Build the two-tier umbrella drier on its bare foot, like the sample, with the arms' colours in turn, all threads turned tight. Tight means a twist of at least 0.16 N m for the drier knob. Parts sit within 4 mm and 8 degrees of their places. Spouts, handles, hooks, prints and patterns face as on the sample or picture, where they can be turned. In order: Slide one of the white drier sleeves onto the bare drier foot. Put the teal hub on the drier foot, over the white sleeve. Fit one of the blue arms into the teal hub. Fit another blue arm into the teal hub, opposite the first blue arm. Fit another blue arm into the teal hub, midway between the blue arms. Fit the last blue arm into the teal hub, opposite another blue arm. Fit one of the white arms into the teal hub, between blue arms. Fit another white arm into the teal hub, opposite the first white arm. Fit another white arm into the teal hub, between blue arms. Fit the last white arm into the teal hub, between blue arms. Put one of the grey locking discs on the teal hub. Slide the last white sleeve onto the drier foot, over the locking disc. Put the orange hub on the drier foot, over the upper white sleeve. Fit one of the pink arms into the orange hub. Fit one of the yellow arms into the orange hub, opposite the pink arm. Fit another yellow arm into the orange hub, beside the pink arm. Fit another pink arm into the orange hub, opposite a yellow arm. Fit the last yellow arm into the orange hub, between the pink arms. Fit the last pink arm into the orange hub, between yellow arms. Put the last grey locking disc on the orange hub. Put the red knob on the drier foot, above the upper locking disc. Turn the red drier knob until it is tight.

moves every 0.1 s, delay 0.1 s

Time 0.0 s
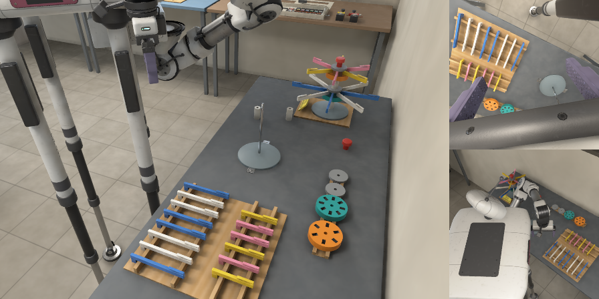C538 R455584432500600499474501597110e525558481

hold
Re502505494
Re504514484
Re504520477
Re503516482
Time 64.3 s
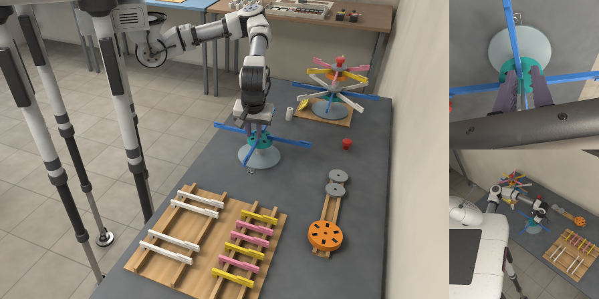C538 R521652462507597525403501524020e524587539

R455494464500470500500e501500461
R453500463500468500500e500503461
R453507463500464500500
R454511463500461500500
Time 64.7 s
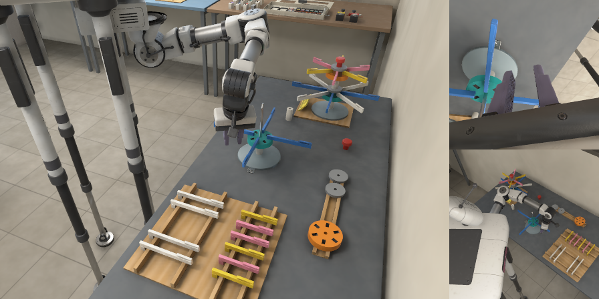C538 R503650448496597525402500481028e524586524

R454514463499460500500
R454515463499461500500
R455517464500465500500
R457519465500469500500
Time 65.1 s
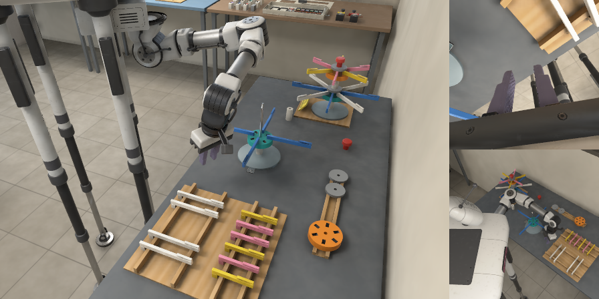C538 R484655434483597519426500433028e522588510

R461523469499472500500
R468527474499475500500
R480530484499482500500
R491530492500489500500
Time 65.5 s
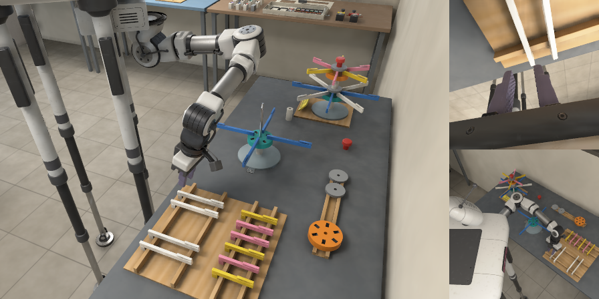C538 R470665422477597511455499411028e519592498

R498527498500495500500
R500521499
R501512500
hold
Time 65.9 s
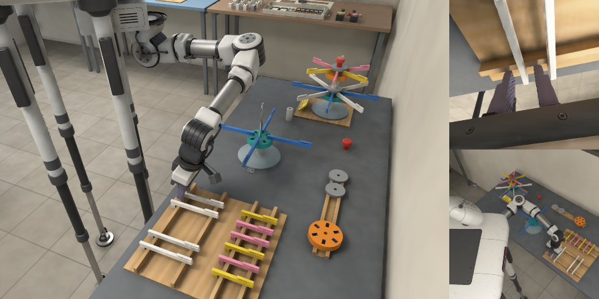C538 R468675421476597510461499408028e519597495

hold
hold
R500500500500500500472
hold
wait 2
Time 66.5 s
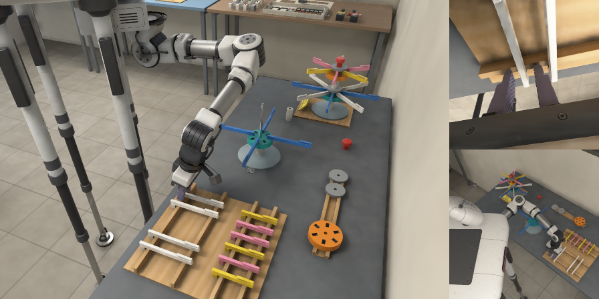C538 R469675421476597509461499408024e519597495

hold
hold
R500496500
R500489500
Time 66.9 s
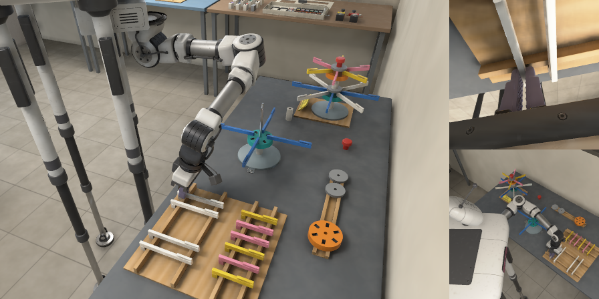C538 R469675421476597509461499408007e519597495

R503478503500498500500
R509467507500496500500
R519462513500494500500
R530464518500493500500
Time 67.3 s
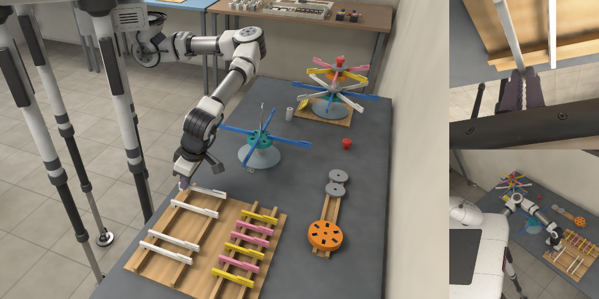C538 R471665422476597508464499407007e519593498

R539469521500492501500
R544474523500492501500
R546478523501492501500
R548482523501493500500
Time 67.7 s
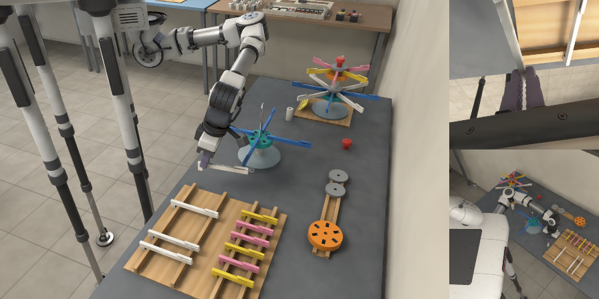C538 R487653431475597505475499403007e522586513

R548485523500492500500
R549488525500491500500
R549490526501491500500e501501532
R549491527501491500500
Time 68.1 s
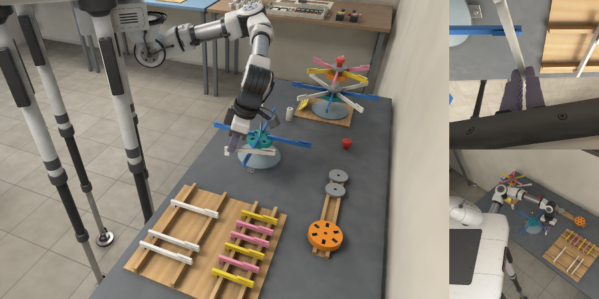C538 R506647440474596503486499401007e523583528

R547493528500490500500
R546495531500489500500
R545498533500488500500
R543501536500487500500
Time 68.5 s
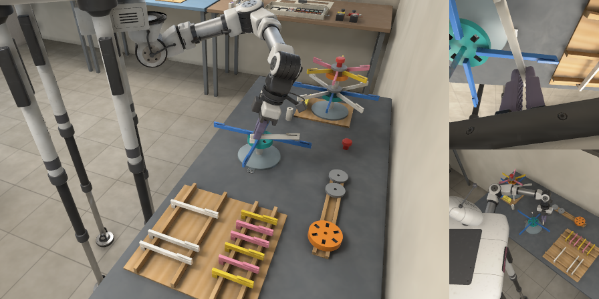C538 R525645452473596499500499400007e523584540

R536505540500485501500
R529509545500483501500
R517514544500483501500
R505518540500484500500
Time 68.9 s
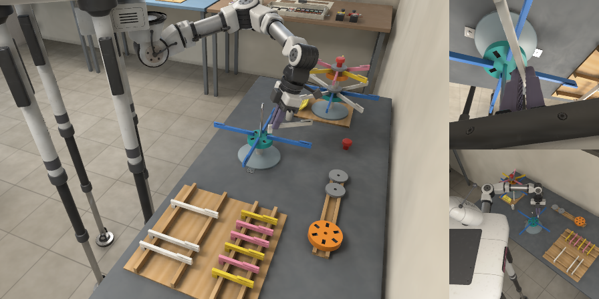C538 R539647469473596493522499402007e520585554

R497519528500487500500
R496517515500491500500
R497513505
hold
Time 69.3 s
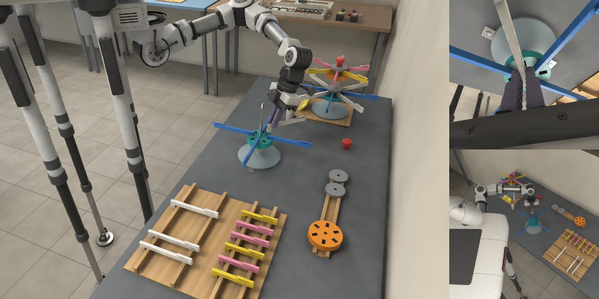C538 R539654479474596488537499407007e516587567

hold
hold
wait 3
R501500499
hold
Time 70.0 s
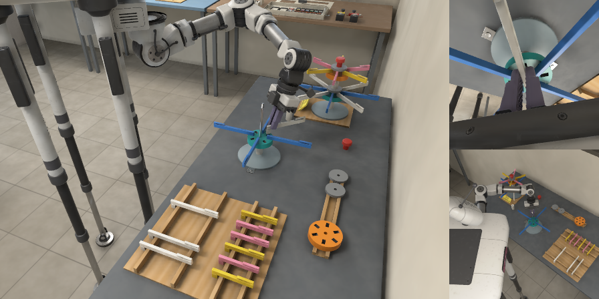C538 R539655479474596488537499407007e516587567

hold
hold
R499502500500499500500
R499504500
R500507500
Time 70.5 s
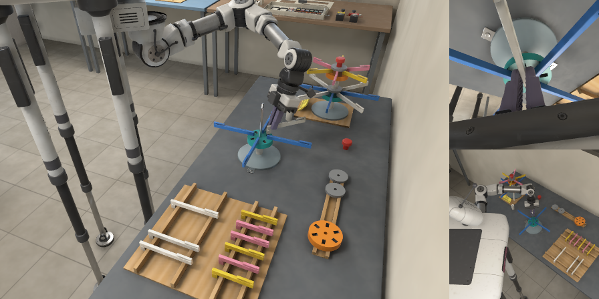C538 R539655478474596488538499407007e516587567

R500508500
R500508500
R499507500
R499505500
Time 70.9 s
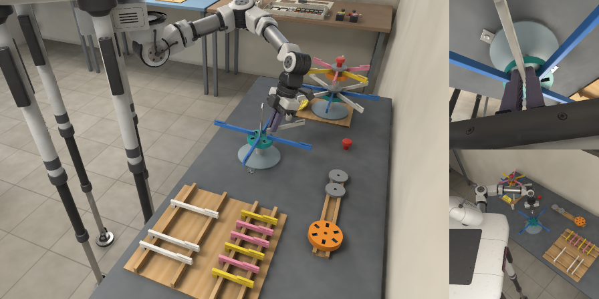C538 R539658478474596488538499408007e517589567

R499504500
hold
hold
R499505500500500502500
R500508500499500503500
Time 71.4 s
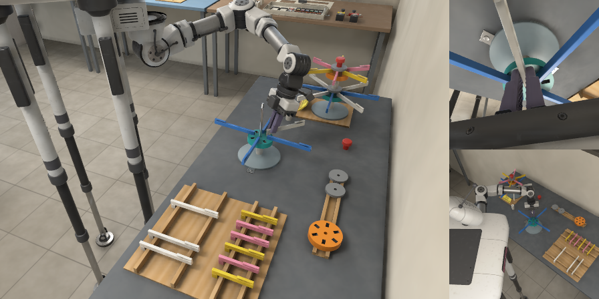C538 R539659478474596488538499408007e517589567

R500510500499500503500
R500510500499500502500
R500509500
R500508500
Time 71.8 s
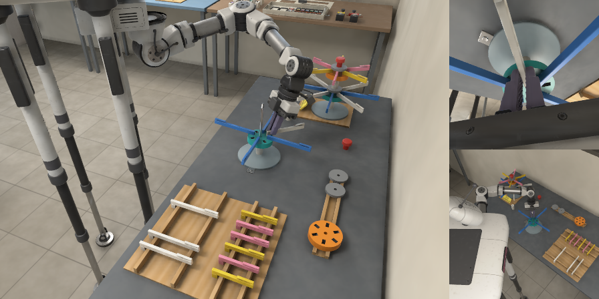C538 R539661479471595487538499408007e517592567

hold
hold
R500503500
R500499500
R499498500502500496500
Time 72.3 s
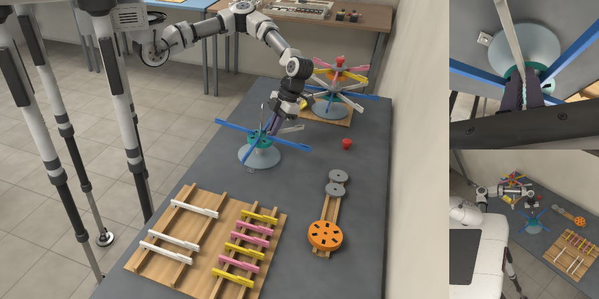C538 R539661479470594486538499408007e517592567

R499497500503500493513
R499497500
R500498500501500498500
hold
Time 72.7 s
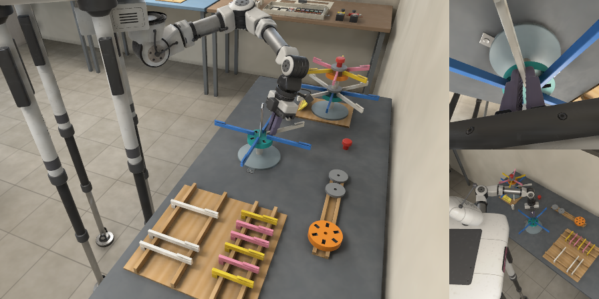C538 R539661478477597489538499408010e517589566

R500499500
R499492500
R500483499
R502476492500504500500
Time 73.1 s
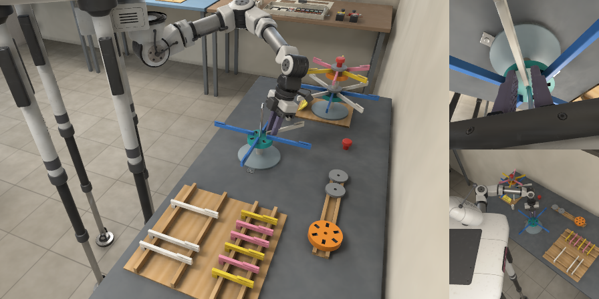C538 R539660478477597489538499408020e516588566

R504475483500508500500
R499478466500512500500
R493484454500515500508
R481490449500516500500
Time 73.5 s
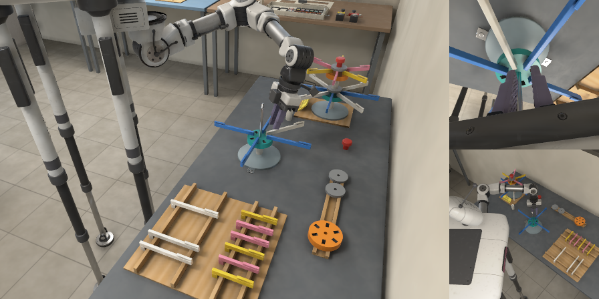C538 R539650472476597491529499404020e518584560

R472496451500516500500
R463500457500514500500
R457503461500513500500
R453505466500512500500
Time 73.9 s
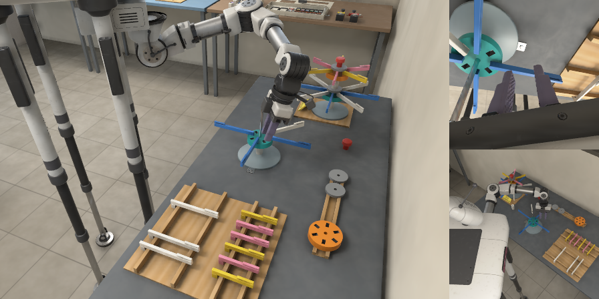C538 R529648452474597497508499400028e523584542

R451507468500512500500
R451508471500511500500
R449509472499510500500e501507468
R449510473499509500500
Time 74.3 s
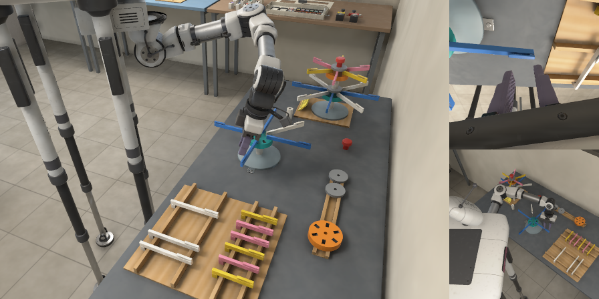C538 R509650439475597502491500400028e523584528

R449511474500510500500
R449512473500510500500
R450513472500509500500
R452515471500509500500
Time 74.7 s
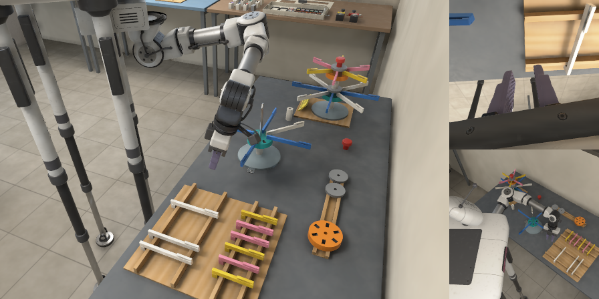C538 R489654429475597505478499403028e522587513

R454517471500509500500
R460520470499508500500
R468524472499507500500
R481527480499505500500
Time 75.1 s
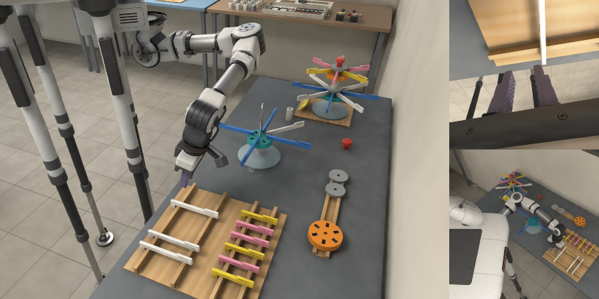C538 R470661417476597508466500406028e517591495

R491529490500503500500
R499526497
R500521500
R500512500
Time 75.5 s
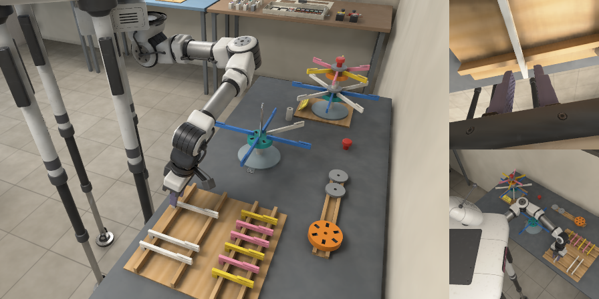C538 R465672412477597509461500408028e514597487

hold
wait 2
R500500500500500500472
hold
hold
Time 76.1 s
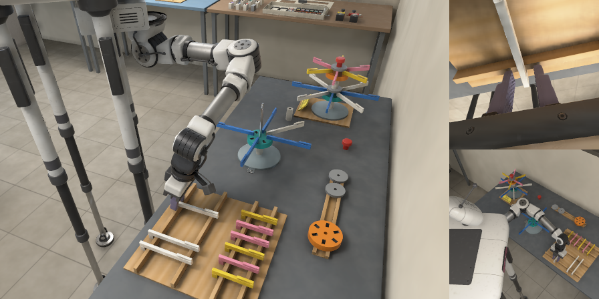C538 R465675411477597509461499408028e515598487

hold
hold
hold
R500496500
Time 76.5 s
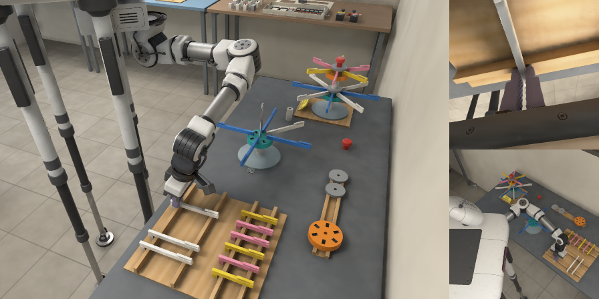C538 R465675411477597509461499408007e515598487

R500488500
R504478504500507501500
R510470511500519501500
R519468522500529501500
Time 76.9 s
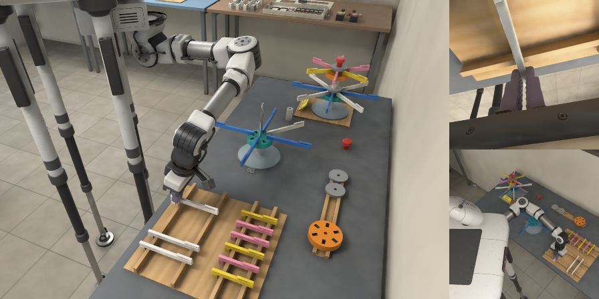C538 R466669412477597510456499410007e515596487

R527470533501535500500
R534475540501539500500
R537478543501542500500
R538481544501545500500
